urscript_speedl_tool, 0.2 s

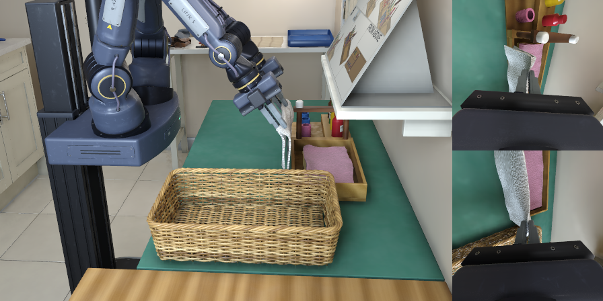R 117 428 1167, 57 82 -7, 82 -57 -10, 4. L 139 430 1346, 57 82 -7, 82 -57 -10, 4. Base. Camera 611, -1 39 92, 100 4 0

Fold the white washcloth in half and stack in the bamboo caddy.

speedl(in_tool([0.000, 0.000, 0.000, 0.00, 0.00, 0.00]), a=5) # right
rq_move(247) # right
speedl(in_tool([0.000, 0.000, 0.000, 0.00, 0.00, 0.00]), a=5) # left
rq_move(255) # left
set_base([0.000, 0.000, 0.00])
